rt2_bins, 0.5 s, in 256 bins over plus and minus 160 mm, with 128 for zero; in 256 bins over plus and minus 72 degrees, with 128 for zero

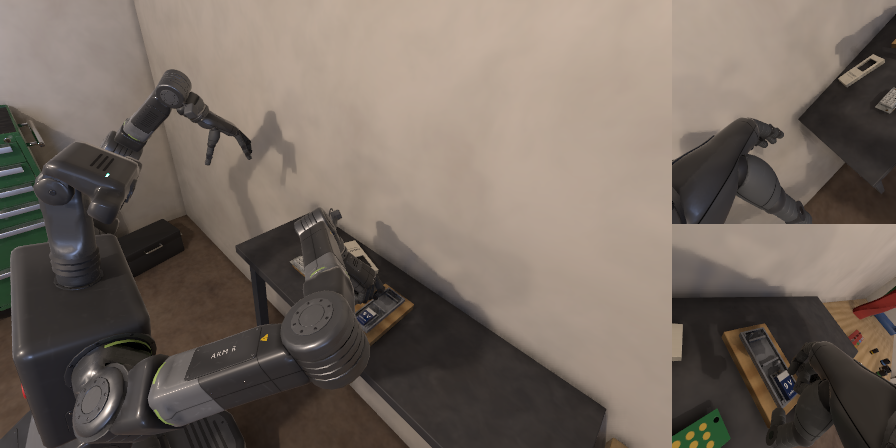R 553 -216 932, 1 -1 -100, 58 -82 1, 30, tips 16 16 107, 16 78 107, 6 43 74, -10 40 66, -22 39 60. L 472 285 1122, 0 0 -100, -99 17 0, 96, tips 15 12 123, 21 -106 124, 4 -106 125, -13 -107 122, -28 -104 102. Base. Camera 142 -584 1540, 54 61 -58, 78 -63 6

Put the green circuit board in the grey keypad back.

0 127 181 126 128 129 184 175 128 128 128 128 128 128 128 128 128 128 128 128 128 128 128 128 128 128 128 128 128 0 128 128 128 128 128 128 128 128 128 128 128 128 128 128 128 128 128 128
